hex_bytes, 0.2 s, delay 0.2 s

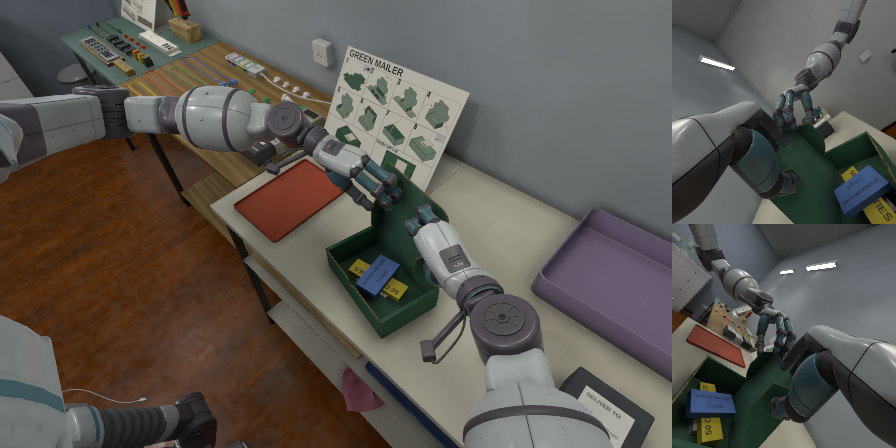R 121 577 430, -4 77 64, -29 -62 73, 52, tips 23 22 153, 30 94 155, 5 95 154. L 44 574 552, 57 77 -29, -55 62 56, 52, tips 22 -23 153, 30 -94 155, 6 -95 154. Base. Camera 778, -6 75 65, 100 7 0

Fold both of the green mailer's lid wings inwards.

7D27987E49488077F09697F380380580080080080E7F88037D88607E16BC80980A9657F27FE803800800800800800800800800800
